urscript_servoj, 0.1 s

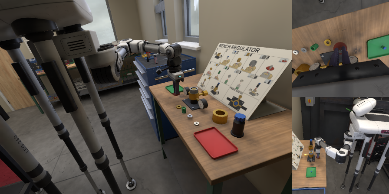R joints -71 99 90 135 -96 -84 -62, 581 23 929, 0 0 -100, 1 100 0, 10. Torso joints 652. Base. Camera 309 -633 1282, 12 88 -46, 96 -22 -17
servoj([-1.2474, 1.7241, 1.5721, 2.3528, -1.6785, -1.4631, -1.0875])
rq_move(231)
set_torso([0.652])
set_base([0.000, 0.000, 0.0000])

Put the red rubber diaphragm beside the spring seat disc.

servoj([-1.2678, 1.6837, 1.6846, 2.3819, -1.5668, -1.4146, -1.0961])
rq_move(254)
set_torso([0.653])
set_base([0.000, 0.000, -0.0002])
